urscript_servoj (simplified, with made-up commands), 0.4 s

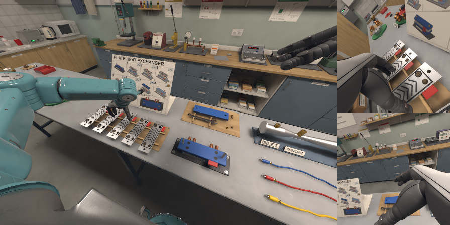R joints 96 45 -41 124 -103 87 -72, 455 -98 420, 14 78 -61, 97 -24 -9, 96, tips 15 -12 123, 21 106 124, 4 106 125. L joints 97 63 -103 112 60 -106 139, 440 416 68, 0 1 -100, -1 -100 -1, 85, tips 15 4 124, 21 -96 126, 4 -97 125. Torso joints 297. Base. Head 22 44. Camera 148 31 497, 67 27 -69, 38 -93 0
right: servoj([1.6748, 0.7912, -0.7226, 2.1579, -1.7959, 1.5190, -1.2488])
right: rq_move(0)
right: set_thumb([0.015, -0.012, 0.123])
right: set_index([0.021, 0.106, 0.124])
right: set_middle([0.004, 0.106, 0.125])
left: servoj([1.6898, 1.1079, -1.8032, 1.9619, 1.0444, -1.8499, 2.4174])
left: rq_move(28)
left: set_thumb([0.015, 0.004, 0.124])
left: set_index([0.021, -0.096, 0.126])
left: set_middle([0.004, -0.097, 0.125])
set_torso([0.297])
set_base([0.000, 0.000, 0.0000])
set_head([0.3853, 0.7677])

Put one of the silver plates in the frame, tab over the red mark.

left: servoj([1.6584, 1.1163, -1.8131, 1.9793, 1.0231, -1.8301, 2.4386])
left: rq_move(67)
left: set_thumb([0.015, -0.004, 0.124])
left: set_index([0.021, -0.090, 0.126])
left: set_middle([0.004, -0.091, 0.125])
set_base([0.000, 0.000, -0.0001])
